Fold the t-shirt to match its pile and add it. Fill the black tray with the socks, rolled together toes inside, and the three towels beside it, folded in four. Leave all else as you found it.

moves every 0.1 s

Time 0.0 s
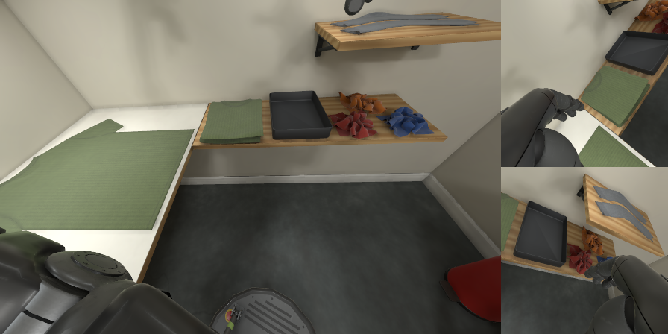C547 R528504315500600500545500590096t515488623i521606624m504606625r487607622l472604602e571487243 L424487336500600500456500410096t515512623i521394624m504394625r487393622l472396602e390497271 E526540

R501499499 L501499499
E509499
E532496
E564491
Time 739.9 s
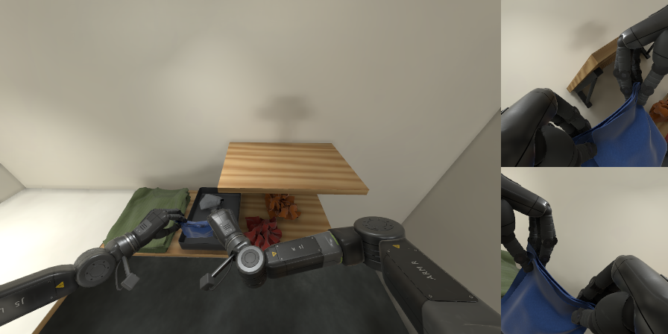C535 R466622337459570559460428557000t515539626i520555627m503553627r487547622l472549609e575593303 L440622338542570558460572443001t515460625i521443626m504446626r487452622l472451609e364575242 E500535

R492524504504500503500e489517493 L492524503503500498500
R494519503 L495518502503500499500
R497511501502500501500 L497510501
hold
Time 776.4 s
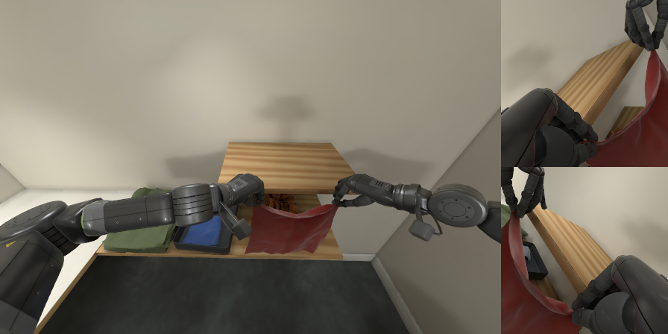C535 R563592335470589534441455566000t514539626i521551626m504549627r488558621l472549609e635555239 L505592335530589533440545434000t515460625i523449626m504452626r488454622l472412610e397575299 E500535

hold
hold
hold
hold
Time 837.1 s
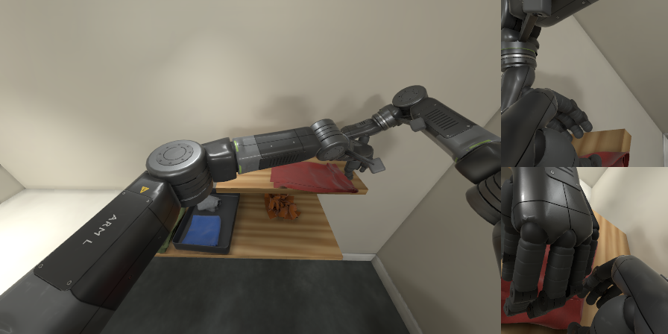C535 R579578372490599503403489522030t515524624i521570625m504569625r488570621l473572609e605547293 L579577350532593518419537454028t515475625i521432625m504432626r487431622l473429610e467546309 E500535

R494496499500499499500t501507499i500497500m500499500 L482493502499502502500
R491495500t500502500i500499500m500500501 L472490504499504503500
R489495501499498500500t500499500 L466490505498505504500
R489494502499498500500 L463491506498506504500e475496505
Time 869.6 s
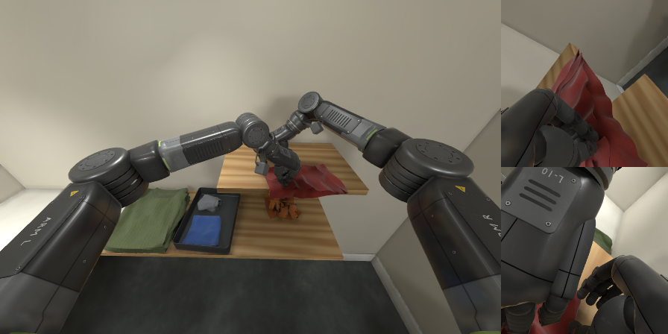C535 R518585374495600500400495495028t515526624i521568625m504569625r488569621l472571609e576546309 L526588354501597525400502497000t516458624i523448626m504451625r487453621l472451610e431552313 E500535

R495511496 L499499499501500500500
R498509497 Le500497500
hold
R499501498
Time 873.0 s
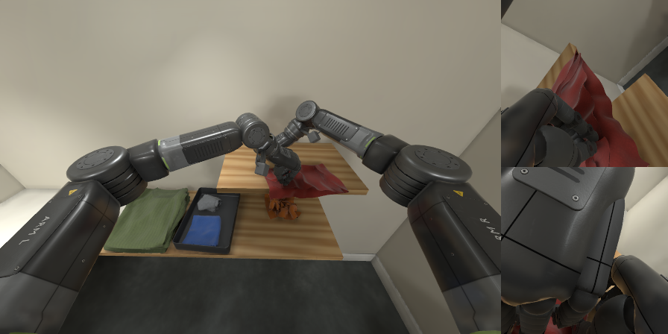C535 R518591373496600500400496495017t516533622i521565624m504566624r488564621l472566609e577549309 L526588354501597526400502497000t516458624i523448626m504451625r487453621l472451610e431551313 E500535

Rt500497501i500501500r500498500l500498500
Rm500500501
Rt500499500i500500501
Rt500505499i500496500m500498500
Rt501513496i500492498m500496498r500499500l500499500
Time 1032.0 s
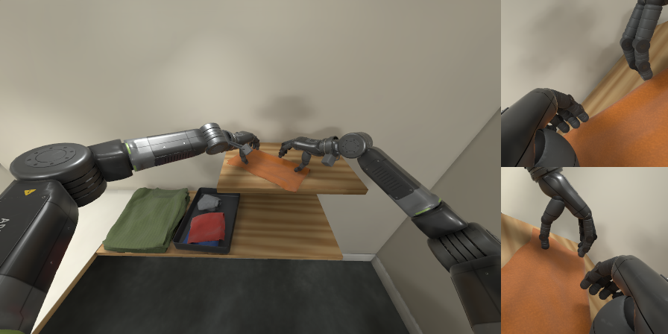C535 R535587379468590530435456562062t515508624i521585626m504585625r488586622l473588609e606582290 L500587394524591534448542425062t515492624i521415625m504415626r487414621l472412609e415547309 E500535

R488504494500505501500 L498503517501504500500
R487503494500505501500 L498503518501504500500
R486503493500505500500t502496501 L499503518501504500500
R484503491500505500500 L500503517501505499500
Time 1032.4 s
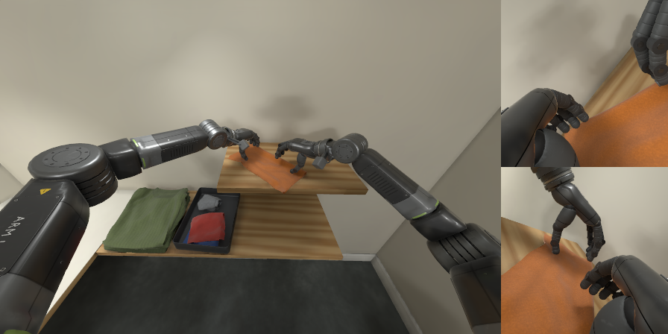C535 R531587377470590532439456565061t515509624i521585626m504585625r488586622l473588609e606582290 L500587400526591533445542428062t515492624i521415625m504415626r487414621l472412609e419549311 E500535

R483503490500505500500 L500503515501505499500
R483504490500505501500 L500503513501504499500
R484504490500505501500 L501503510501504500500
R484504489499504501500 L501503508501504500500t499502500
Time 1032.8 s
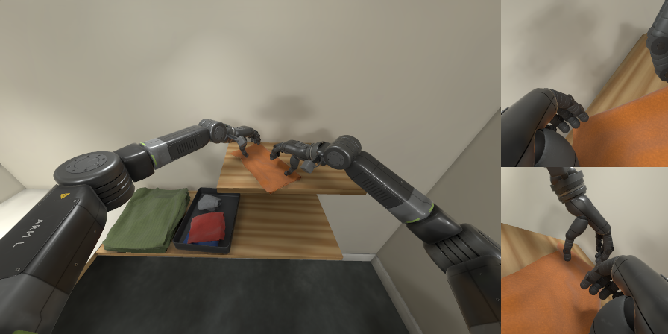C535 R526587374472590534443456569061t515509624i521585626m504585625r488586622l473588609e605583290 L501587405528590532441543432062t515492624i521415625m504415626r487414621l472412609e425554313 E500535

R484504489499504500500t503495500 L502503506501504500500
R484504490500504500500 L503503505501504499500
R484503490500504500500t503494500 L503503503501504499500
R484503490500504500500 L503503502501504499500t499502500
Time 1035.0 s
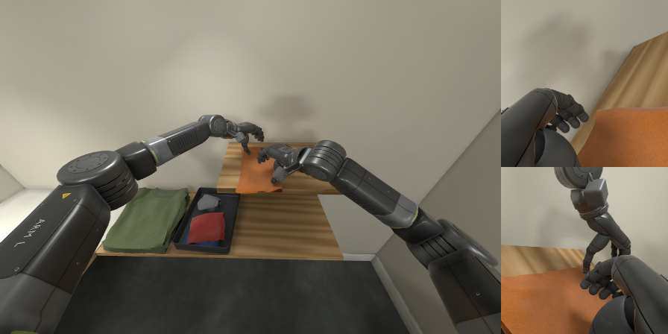C535 R513583362477590538453456577065t517505624i521585626m504585625r488586622l473588609e599585293 L503582402531590531436544437063t516493625i521415625m504415626r487414621l472412609e424552311 E500535

R511497485t498503500 L486493465500494500500
R512498485t499502500 L486495463499494500500
R511498486 L488497462498494500500
R510498487 L489499463498494500500
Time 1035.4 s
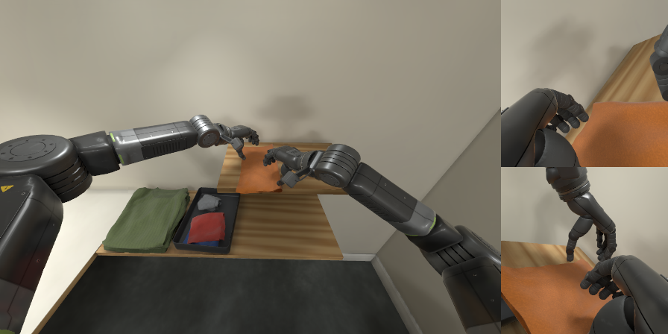C535 R518583357477590538454456577062t515508624i521585626m504585625r488586622l473588609e605585289 L498580389528590533441543431062t515492625i521415625m504415626r487414621l472412609e410542306 E500535

R508499488500501500500 L490499465499495500500
R506500489501501500500 L492499466500496500500
R505501490 L493500465500496500500e480502489
R505501491501500500500 L493501464500497500500e481502489
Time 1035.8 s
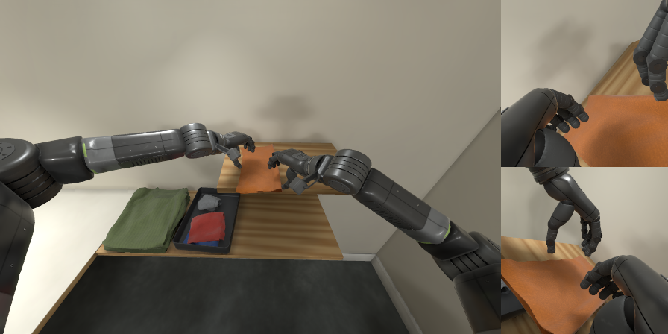C535 R521583353477589539455455577062t515508624i521585626m504585625r488586622l473588609e608585286 L494580377526590535446543428062t515492625i521415625m504415626r487414621l472412609e400542301 E500535

R504501491501500501500 L493501464500497500500
R505502491 L494502464500497500500
R504502491502501501500 L495502465500497500500
R504503492 L495502467500497500500
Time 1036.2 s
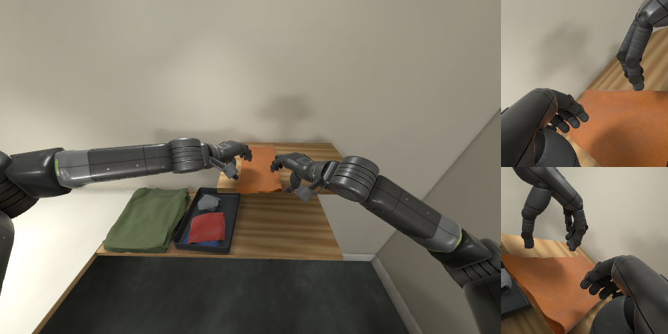C535 R523584350476588540456453577062t515508624i521585626m504585625r488586622l473588609e611586283 L491581362524590536450544426062t515492625i521415625m504415626r487414621l472412609e393544297 E500535

R502504492 L496503471500497500500
R501504492501500501500 L497506474501497500500e492505495
R501508492504500502500 L498511477503497498500e492511496
R501511492506500503500 L498515479506498496500e492521496
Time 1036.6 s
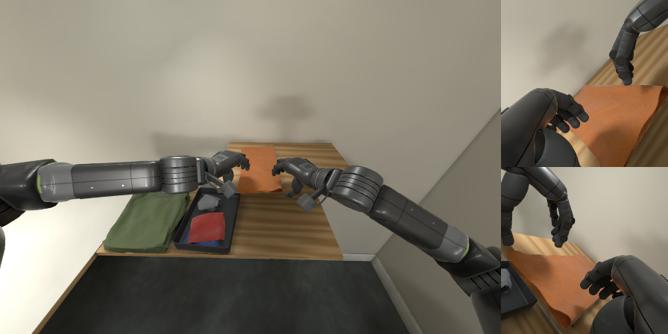C535 R524586347475587543457450576062t515508624i521585626m504585625r488586622l473588609e613588279 L490584351524589539453546424062t515492625i521415625m504415626r487414621l472412609e390547295 E500535

R500514493506500503500 L499520483508499495500e492528496
R499515494506500503500 L499522486508499495500
R499514495505500503500 L499520490507499496500
R499510496503500502500 L499514493505499497500
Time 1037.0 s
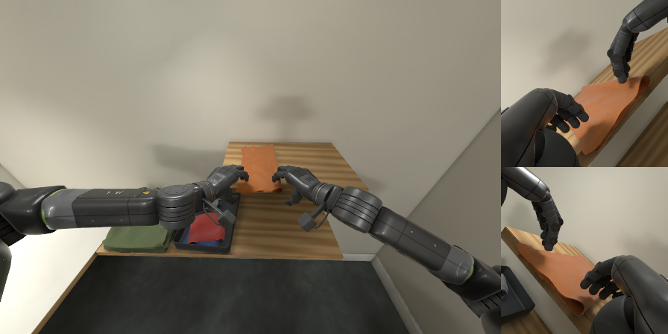C535 R523592345471582550460443571062t515508624i521585626m504585625r488586622l473588609e614594273 L490592346529582549458557429062t515492625i521415625m504415626r487414621l472412609e387558293 E500535

R500505497502500501500 L500508496
hold
hold
hold
hold
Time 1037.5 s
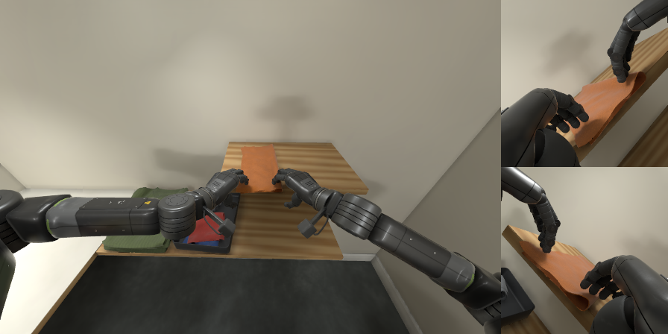C535 R523593345471581551460441570062t515508624i521585626m504585625r488586622l473588609e615595271 L490594346529581551459559430062t515492625i521415625m504415626r487414621l472412609e387561293 E500535

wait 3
L500499499
hold
hold
R501501498 L501501498502500499500
R502503498501501501500 L502503497
R502504498502501501500 L503504497502501499500
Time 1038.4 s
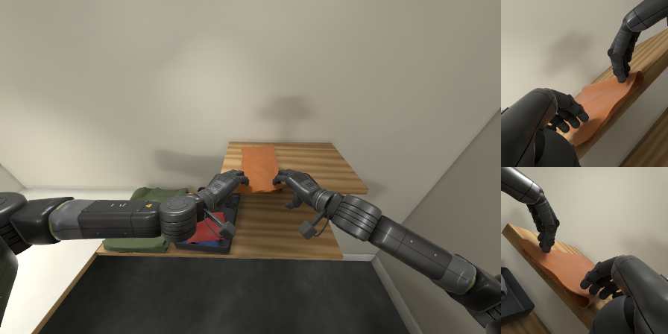C535 R524594345470580552461440570062t515508624i521585626m504585625r488586622l473588609e615596270 L491595345530580552460560431062t515492625i521415625m504415626r487414621l472412609e387563293 E500535

R502504498503500501500 L503503498502501499500
R501505498502500501500 L501503499502500499500
R500504499502500501500 L500502499502500499500
R500503499 L500502499502500499500
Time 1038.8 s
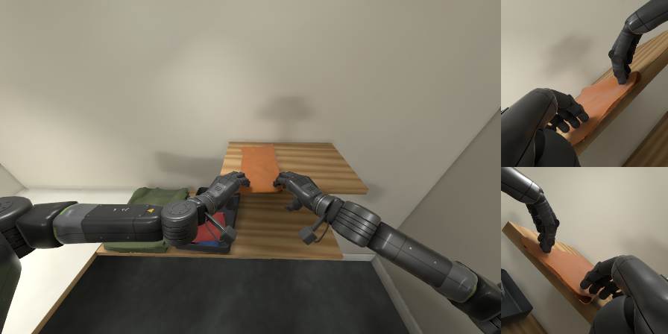C535 R524596345470578554462438568062t515508624i521585626m504586625r488586622l473588609e615597268 L491596345531578554460562433062t515492625i521415625m504415626r487414621l472412609e387565293 E500535

R500502499501500501500
L500500499
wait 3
Rm499499500
R499499500t500505500i500496500m500495500r500495500l500494500 L500499499500500499500t500497500i500505500m500505500r500505500l500504500
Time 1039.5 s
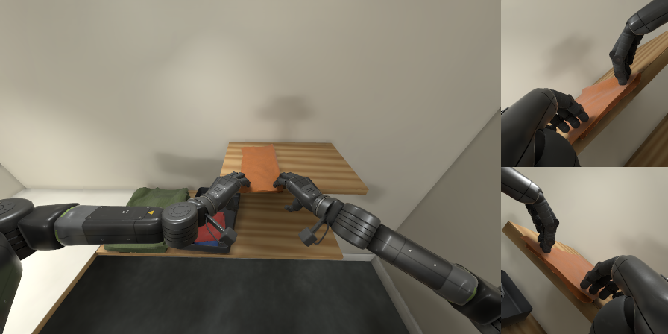C535 R524597345469578555462437568062t515508624i521585626m504586625r488586622l473588609e615598267 L491597346532578554460563433062t515492625i521415625m504415626r487414621l472412609e388566293 E500535

R499498500501499499500
R499497500t500505500i500496500m500495500r500495500l500495500 L500499500m500505500r500505500
R499497500501500500500t500504500i500495500m500495500r500495500l500495500 L500499500501499500500t499497500i500505500m500506500r500505500l500503500
R498497501t500504500m500495500r500495500l500495500 L501498501t499497500r500505500l500504500
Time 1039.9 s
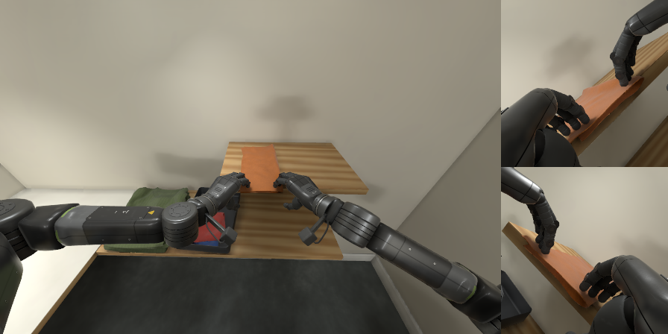C535 R524596345469577555461437567052t515514624i521581626m504580625r488580622l473581609e615598267 L491596346532577555461564434056t515489625i521419626m504419626r487420621l472416610e388567293 E500535

Rt500504500i500495500m500495500r500495500l500495500 L501498501t500497500i500505500m500506500r500505500
R498497501t500504500i500495500m500495500r500495500l500495500 L501498501500500499500t500496500i500505500m500506500r500505500l500503500
R498497500501500501500t500504500i500494500m500495500r500495500l500495500 L501498501t500496500i500505500m500506500r500504500l500503500
R498497500t500504500i500494500m500495500r500495500l500495500 L501498501t500496500i500506500m500507500r500504500l500503500
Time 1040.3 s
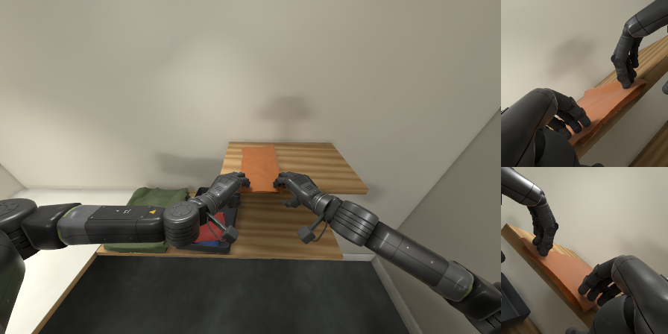C535 R523595346469577556462436567041t515518624i521575626m504574625r488574622l473574609e615598268 L492595347533576556462565434046t515485625i521424626m504423626r487427621l472421610e388567293 E500535

R498498500t500504500i500494500m500495500r500495500l500495500 L501498500501500500500t500495500i500506500m500507499r500504500l500503500
R498497501t500504500i500493500m500495500r500495500l500495500 L501498500t500495500i500506500m500507499r500504500l500503500
R499497501t500505500i500493500m500495500r500495500l500495500 L501498501t500494500i500506500m500507499r500504500l500504500
R499497501501500500500t500505500i500493500m500495500r500495500l500495500 L501498501t500494500i500507500r500504500l500504500
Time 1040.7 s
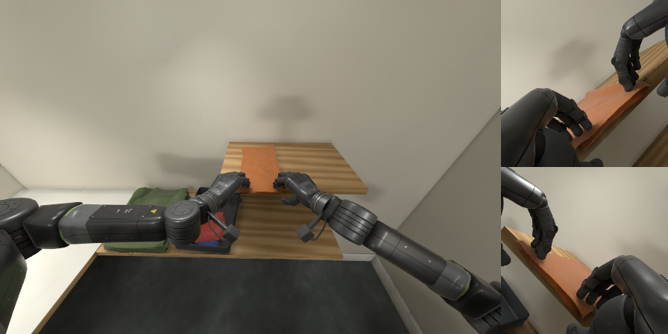C535 R523594347468576556462435566032t515522625i521569626m504570626r488568622l473568609e614599269 L492595347533576556462565435036t515480625i521429626m504428626r487431621l472424610e389567294 E500535

R499498501t500505500i500492499m500494500r500495500l500495500 L501498501t500494500i500507500m500506500r500504500l500504500
R498498500t500505500i500492499m500494500r500495500l500495500 L501498501501500499500t500494499i500507499m500506499r500504500l500504500
R498497500t500505500i500492499m500494500r500495500l500495500 L501498501t500494499i500508499m500506499r500504500l500505500
R498498501501500500500t499505500i500493500m500494500r500495500l500495500 L501498501t500495499i500508499m500506499r500504500l500505500
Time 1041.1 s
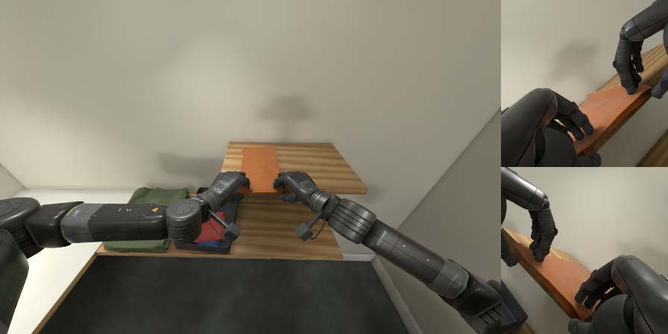C535 R522593347468576557462435566020t516528625i521563626m504564626r488562622l472562609e613599270 L493594348534575557462566435023t515473624i521435626m504434626r487436621l472430610e389567294 E500535

R498498501t499505500i500493500m500494500r500495500l500495500 L501498501t500496500m500505500r500504500l500505500
R499498501t500505500i500492499m500493499r500495500l500495500 L501498501i500506499m500505500r500504500l500506500
R499497501500500501500t500506500i500491499m500493499r500495500l500495500 L501497501t500497501i500506500m500505500r500504500l500506500
R498497501t500506500i500491499m500493499r500495500l500495500 L501496501501500500500t500496500m500505500r500504500l500506500
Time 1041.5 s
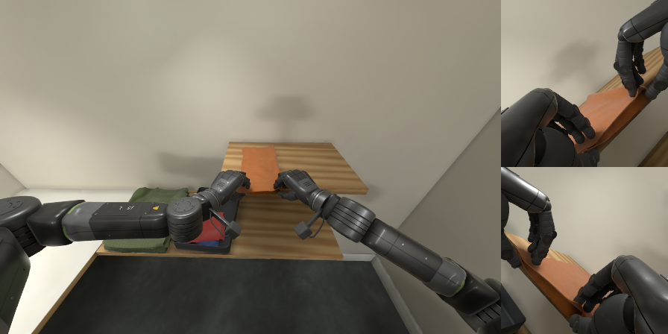C535 R522592348468575558463434565009t516533625i521556626m504558626r488556622l472556609e613599270 L494593349534575557463566435013t515469624i521442625m504439625r487441621l472436610e390567295 E500535

R498496501t499506499i500492498m500493499r500494500l500495500 L501496501t500495500i500506500m500505500r500504500l501506500
Rt499507499i500493498m500493499r500494500l500495500e500496502 L501496500t500494500i500507500m500506500r500504500l501506500
R499498500501500500500t499508499m500493499r500495500 L501496500i500507499m500506500r500505500l500506500
R500498499t500505499m500497499 Lt499494500i499507498m500506500r500505500l500506499
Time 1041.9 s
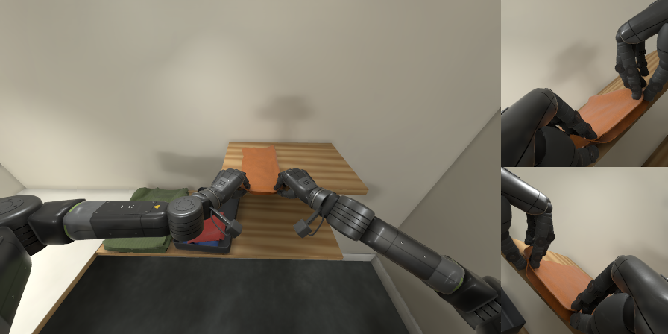C535 R521591348467575558463433565001t515535626i522549625m504553627r488549622l472550609e613598271 L494592349534574558463567436003t516464625i522447626m504445626r487446621l473444610e390566295 E500535

R500498499t501514495i499493497m501495497 L500497499t499493499m500507499r500505500l500506499
R500497499t501522492i498488495m501492496 Lt499492499m500507499r500505500
Rt502527489i497486494m501491495 Lt500487496i499508497m501505497
Lt501479492i499513495m501507496
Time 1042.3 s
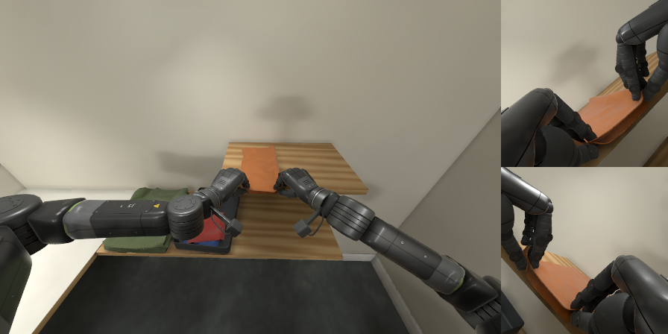C535 R521591348467574558463433564000t516538625i523549625m504552627r488547622l472549609e613598271 L494591349534574558463567436000t515463626i521448626m503449627r487452622l472451609e390566295 E500535

Lt502473489i498516493m501509495
Ri495489495
hold
hold
hold
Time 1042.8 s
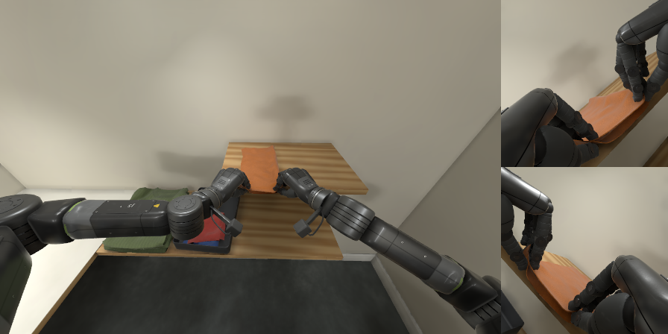C535 R521591348467574558463433564000t516538625i526547624m504553627r488547622l472549609e613599271 L494591349534574558463567436000t516462626i523448626m502450626r487453622l472451609e390566295 E500535

R500495499499500500500 L499494499
R499489499 L499488498e500489501
R499482499499500499500 L500481499499500500500m502507496e499483501
R499478499499499499500 L500477499e499480501
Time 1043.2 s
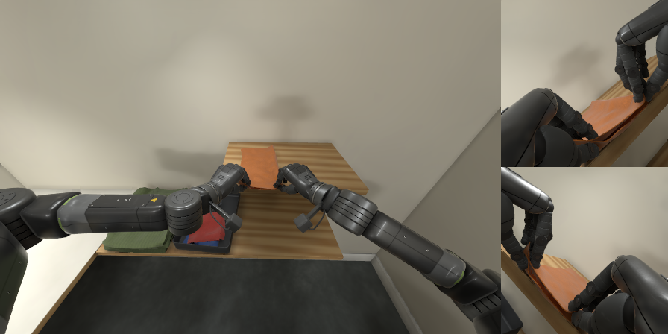C535 R521586348468575557463434565000t515538625i526546624m504552626r488547622l472549609e612597273 L494586349534575557463566435000t517462626i523448626m503450626r487453621l472451609e390562295 E500535

R500475499498499499500 L500474499498501501500
R500475499498499499500 L500475498
R500474499498499499500 L500474498498501501500
R499475499498499499500 L499475499498501502500
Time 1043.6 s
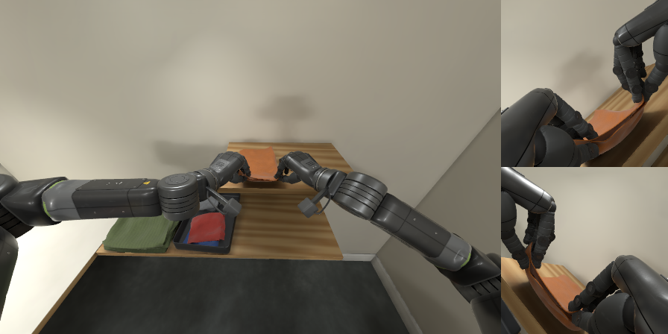C535 R521577349468577555461437567000t515539625i525546624m504552626r488547622l472549609e612590278 L494577349533577555461564434000t517462626i523448626m504450626r487453621l472451609e390555295 E500535

R500477499498500499500 L499476500
R500480499499500499500 L500481499499501501500
R500485499499499499500 L500486499
R500488499 L500489499499500500500
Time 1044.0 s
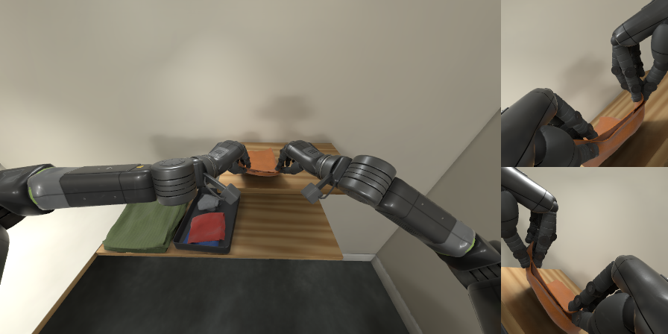C535 R521571349468579553460438568000t515539625i525546624m504552626r488547622l472549609e612585282 L495571349533578553459563434000t517462626i523448626m504450626r487453621l472451609e390549295 E500535

L499493499499500500500
hold
hold
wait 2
R500492498 L500493498500500501500
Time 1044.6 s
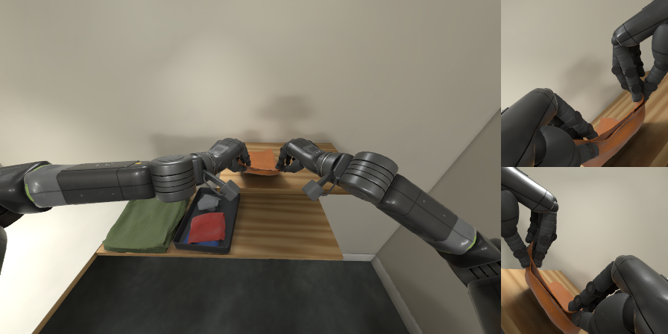C535 R521569349468579553460438568000t515539625i526546624m504552626r488547622l472549609e612584283 L494569349533578553459562433000t517462626i523448626m504450626r487453621l472451609e390548295 E500535

R500485498499500499500 L500485498499500501500e500485498
R500477497 L500477497499500501500e501479497
R500473496498500499500 L500473496498501501500
R500470496498499499500 L500470495498501502500
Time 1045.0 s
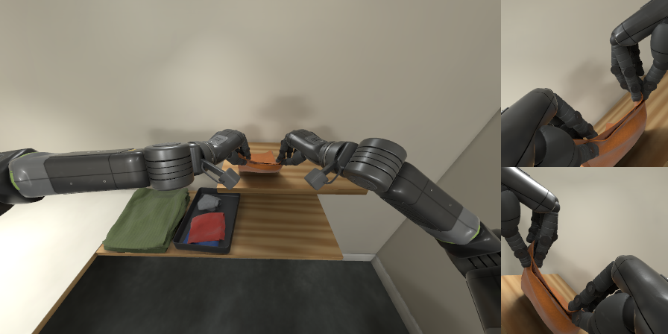C535 R521562348469580552459440569000t515539625i525546624m504552626r488547622l472549609e610580286 L494562348532580551458560432000t517462626i523448626m504450626r487453621l472451609e390541294 E500535

R500469496498499498500 L499469495
R499469495 L499469495498500502500
R499469495498500499500 L499470495
R500470494498499499500 L500469494499501501500e502478493
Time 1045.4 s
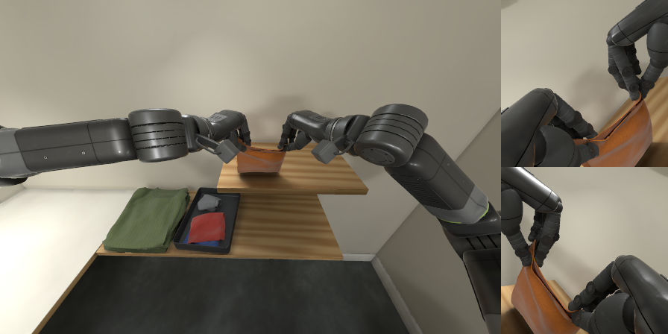C535 R521552347470581550458442570000t515539625i525546624m504552626r488547622l472549609e608571291 L494552347530582549457558431000t517462626i523448626m504450626r487453621l472451609e391533292 E500535

R500470493 L500470494499501501500
R500470492499499499500 L500470493499501501500
R500470492499499499500e494476507 L500470492498501501500
R500470492499499499500e495475505 L500470491
